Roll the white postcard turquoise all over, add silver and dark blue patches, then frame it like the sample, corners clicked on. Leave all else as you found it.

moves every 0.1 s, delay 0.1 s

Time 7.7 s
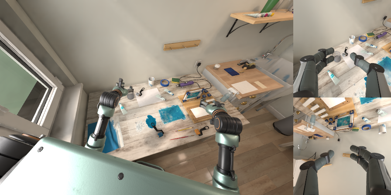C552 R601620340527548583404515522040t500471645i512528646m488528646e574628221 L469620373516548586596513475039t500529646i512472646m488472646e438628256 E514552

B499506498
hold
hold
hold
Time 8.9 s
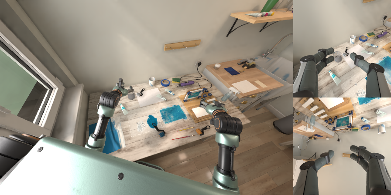C552 R601621340527548583404515522040t500471645i512528646m488528646e574628221 L469620373516548586596514475039t500529646i512472646m488472646e437628256 E514552

R499512499e500514501 L499512499e500514501
R499518499e500519500 L499518499e500519501
R500522499e499520499 L500522499e501520499
R500524499e499521498 L500524499e501521498
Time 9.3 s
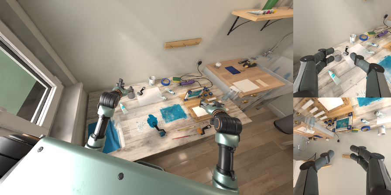C552 R601621340527548583404515522040t500471645i512528646m488528646e574628221 L469621374516548586596513475039t500529646i512472646m488472646e437628256 E514552

R500523499e499521499 L500522499e500521499
R500521498e500520500 L500520499e500520500
R500518499e500520501 L500518499e500520501
R500517499e500520501 L500518499e500520501
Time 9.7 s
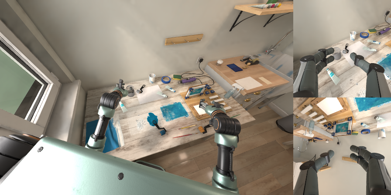C552 R601623340527548583404515522040t500471645i512528646m488528646e573629220 L469622374516548586596514475039t500529646i512472646m488472646e437629255 E514552

R499519499e500520501 L500519499e500520500
R499519499e500520500 L499519499e500520500
R500518499e500520501 L499518498e500520501
R500519499e501520501 L500519498e500520501
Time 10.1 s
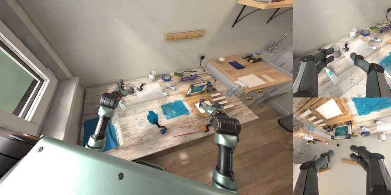C552 R601622340527548583404515522040t500471645i512528646m488528646e573628220 L469622374516548586596513475039t500529646i512472646m488472646e437628255 E514552

R500519499e500520501 L500519499e501520501
R500518499e500520501 L500518499e500520501
R500518499e500520501 L500518499e500520501
R500516499e501521502 L500516499e500521503
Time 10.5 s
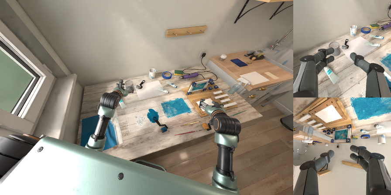C552 R601622340527548583404515522040t500471645i512528646m488528646e573628221 L469622373516548586596514475039t500529646i512472646m488472646e437628255 E514552

R500510499e502517503 L500510499e500517504
R499503499e501509502 Le500508503
L499500499
hold
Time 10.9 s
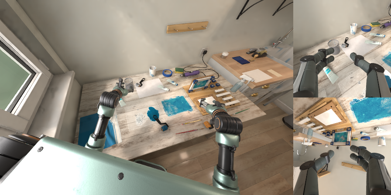C552 R601620340527548583404515522040t500471645i512528646m488528646e573628221 L469620373516548586596513475039t500529646i512472646m488472646e437628256 E514552

hold
R500500499
L499501500499500500500t500505500i500495500m500495500
L495507503494497497500
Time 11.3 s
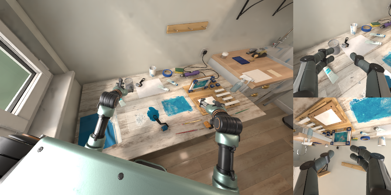C552 R601620340527548583404515522040t500471645i512528646m488528646e574628222 L469620373516548586596513475039t500529646i512472646m488472646e437628256 E514552

L490514506488493494500
L483525510480488491500
L477533513474484489500
L472537516471479489500
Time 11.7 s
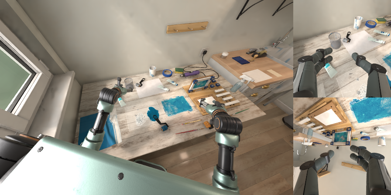C552 R601620340527548583404515522040t500471645i512528646m488528646e574628222 L465627376512562578599502483048t500533645i512468646m488468646e433627265 E514552

L471539517470476490500
L473538516471476493500
L474537515473476495500
L477533514476477498500
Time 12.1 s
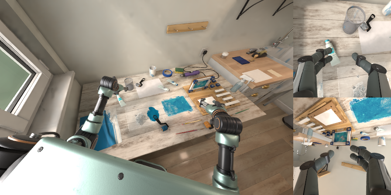C552 R601620340527548583404515522040t500471645i512528646m488528646e574628221 L453645383502589546597488520049t500534645i512468646m488468646e431621284 E514552

L480529512480479500500
L485522508485484501500
L490514504490490501500
L495507501495495501500
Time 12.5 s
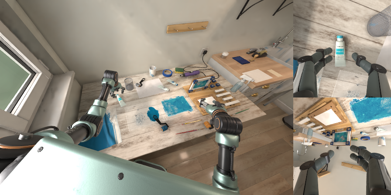C552 R601621340527548583404515522040t500471645i512528646m488528646e574628221 L443658387494599516586497551049t500534645i512468646m488468646e435612300 E514552

hold
L500500499
hold
hold
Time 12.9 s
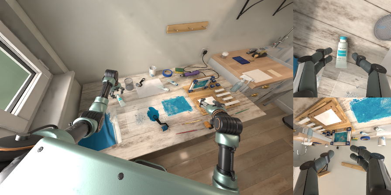C552 R601620340527548583404515522040t500471645i512528646m488528646e574628221 L442661388493599511583500555049t500534645i512468646m488468646e437610303 E514552

L501506499
L501514499
L501519499
L502521499
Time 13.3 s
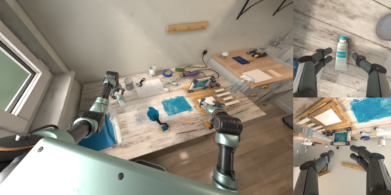C552 R601621340527548583404515522040t500471645i512528646m488528646e574628221 L443666388493599511583500555049t500534645i512468646m488468646e438611303 E514552

L501520498
L500516498501501500500
L500512499
L500508499
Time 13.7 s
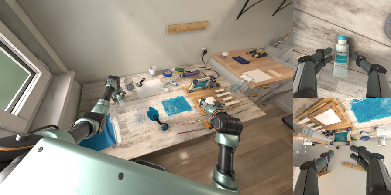C552 R601621340527548583404515522040t500471645i512528646m488528646e574628221 L443673388493599511584500554049t500534645i512468646m488468646e439611302 E514552

hold
L500502499
Lm500499501
hold
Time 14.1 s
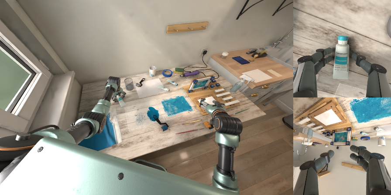C552 R601621340527548583404515522040t500471645i512528646m488528646e573628221 L443674389492599511584500554049t500534645i512468646m488467646e439611303 E514552

Rt500502500i500498500m500498500 Lt500498500i500502500m500501501
R497499501501502507500i500499500m500499500 L500500499t500495500i500504500m500504501
R494499503501505516500 L500499499
R491499505501509526500t500502499i500499500m500499500 Lt500495500i500504500m500504500
R488499507501512535500t500506499i500496500m500496500 Lt500495500i500504500m500505500
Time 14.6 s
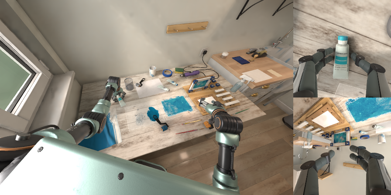C552 R600621341524550583403504526037t500473645i512527646m488527646e574628223 L443674388492599511584500554044t500530646i512470646m488468647e439611303 E514552

R486499508500515541500t500501500i500501500m500501500 Lt500495500i500504500m500505500
R486499508498517542500t500504500i500498500m500498500 Lt500495500i500504500m500505500
R485499509497519543500t500498501i500500501m500500501 Lt500495500i500504500m500505500
R484500509495520543500 Lt500499500i500504500m500505500
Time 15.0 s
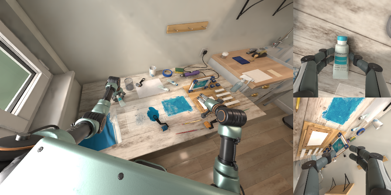C552 R593621345508562578431447549032t500476645i512526646m488526646e578627234 L443674388492599511584500554034t500524646i512475646m488472647e439611302 E514552

R484499509492521541500 Lt500498499i500501500m500501500
R484499509490522542500 Lt500494498i500503499m500504499
R485499509489523540500t500499500 Lt500489496i500506498m500506498
R486500509487524539500 L500499499t500488496i500508498m500508498
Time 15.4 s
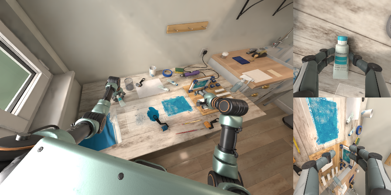C552 R585621349490570571491429570034t500474646i512525647m488525647e579624244 L443674388493599511584500554032t500523645i512475646m488473646e439611302 E514552

R485499509485524538500 L500493499m500509498
R485499509483525537500 L500484499i500508498
R485499509481526535500 L501473499
R484499509480526533500 L502464498
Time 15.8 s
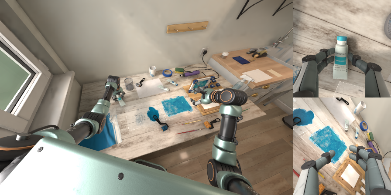C552 R578621353473576560553459575034t500474646i512525647m488525647e580621254 L443670388493599512584500554029t500521645i512476646m488474646e438611302 E514552

R484499509477527532500 L509464497499506498500
R485500509475527531500 L519471495497515496500
R485500510474527529500 L532479493496524494500
R485500510473527527500 L542484491497530492500
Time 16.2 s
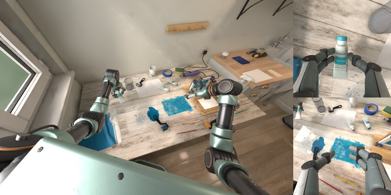C552 R571622357458578546585516550034t500474646i512525647m488525647e579615264 L449657387498600510591498541029t500521645i512476646m488474646e439611303 E514552

R485499509471528526500 L550485490498535490500
R485499508470527524500 L552486489499537489500
R485499509468526522500 L554485488501539487500
R485500509466526520500 L554485488503539486500
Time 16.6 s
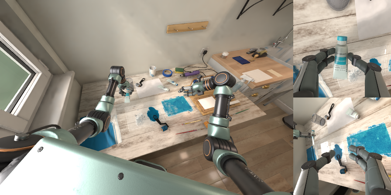C552 R564622361444576532580560497034t500474646i512525647m488525647e578609274 L471651382517598503598483489029t500521645i512476646m488474646e447610304 E514552

R484500510464527519500 L556484489505540485500
R484500510463526516500 L555485489507538485500
R485500509463524514500 L553486488509536485500
R485500508463523512500 L553486488511536484500
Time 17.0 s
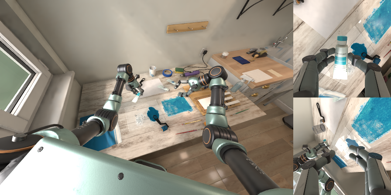C552 R558622365434573516554562443034t500474646i512525647m488525647e577602281 L493645378536593496575469442029t500521645i512476646m488474646e455609304 E514552

R486500508465521509500 L554485488513536483500
R488499507469518507500 L553486489515534482500
R491499504476513505500 L548487490514529483500
R493499502484509503500 L541489491513525485500
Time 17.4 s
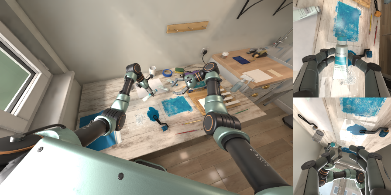C552 R551623369425567501523527406034t500474646i512525647m488525647e577590290 L517639373554584489526471408029t500521645i512476646m488474646e464607304 E514552

R496499500492505501500 L530491493511518489500
L520493494508511492500
L509496496504506496500t500492498i500508498
R499499498 L503498498
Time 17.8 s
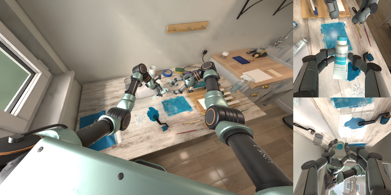C552 R550623370423564497514512402034t500474646i512525647m488525647e577585293 L532636370564575484493485401029t500521645i512476646m488474646e470606304 E514552

R499499498500500500500
L499499499
hold
hold
hold
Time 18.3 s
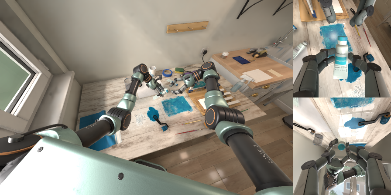C552 R550623370423564497514512402034t500474646i512525647m488525647e577585293 L532636370564575484492486401029t500522645i512477646m488475646e470605304 E514552

R499498496
hold
hold
hold
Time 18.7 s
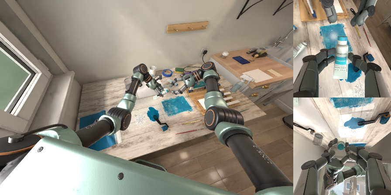C552 R550623369424564497514512402034t500474646i512525647m488525647e577586293 L532636370564575484492486401029t500522645i512477646m488475646e470605304 E514552

R494503500499501499500 Lt500483494i500513496m500513497
R488509502498502499500 Lt500473488i500521492m500521493
R486511502498501500500 Lt500471486i500523491m500523492
R487510500 Lt500470485i500524490m500524491
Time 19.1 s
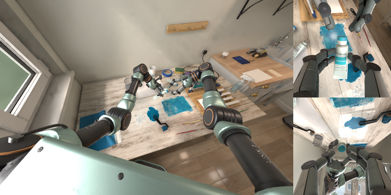C552 R546625371424565497512510401034t500474646i512525647m488525647e575585293 L532636370564575484492486401026t500520645i512478646m488476646e470605304 E514552

R488508498 Li500524491m500524491
R491506498 Lt500472486
R495502498500501500500
hold
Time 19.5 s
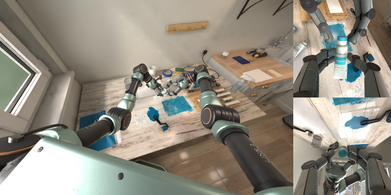C552 R542629371424565497512510401034t500474646i512525647m488525647e573584294 L532636370564575484492486401025t500519644i512479645m488476646e470605304 E514552

R499499497
hold
Rt500505500i500495500m500495500
R499498498i500494500m500494500
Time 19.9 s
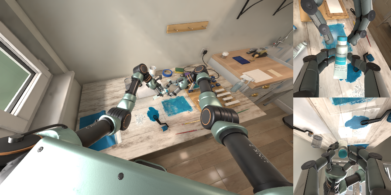C552 R542629371424565497512510401034t500474646i512525647m488525647e573585294 L532636370564575484492486401025t500519644i512479645m488477646e470605304 E514552

R498498498500499500500t500505500i500494500m500494500
R498499498501499500500t500505500i500494500m500494500
R499499498t500505500i500494500m500494500
Rt500505500i500494500m500494500
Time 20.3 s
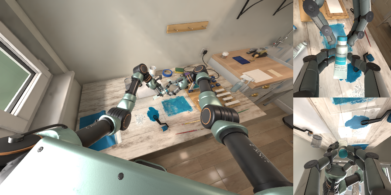C552 R541629371424565497513510401021t500480646i512518647m488518647e573584294 L532636370564575484492486401025t500519644i512479645m488477646e470605304 E514552

R500498498501499500500t500505500i500494500m500494500
Rt500505500i500494499m500499499
R500498498501499500500t500506498i500495498m500494498
R499498497504497500500t500517492i500486494m500485494
